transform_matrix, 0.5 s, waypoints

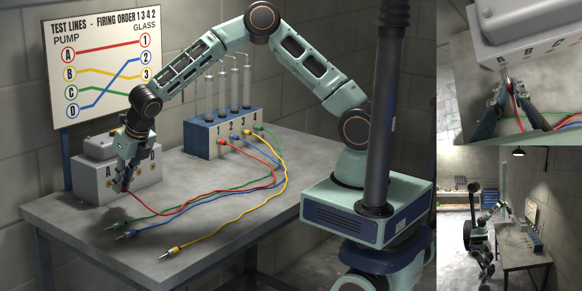R 571 331 936, 40 0 -92, -1 -100 -1, 17. Base. Camera -641 1307 1627, 62 -70 -35, -75 -66 0
matrix: 0.918 -0.010 0.395 0.571 -0.013 -1.000 0.004 0.331 0.395 -0.008 -0.919 0.936; gripper: 0.017
base: 0.000 0.000 0.000

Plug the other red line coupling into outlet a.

matrix: 0.917 -0.010 0.399 0.601 -0.012 -1.000 0.001 0.331 0.399 -0.006 -0.917 0.938; gripper: 0.000
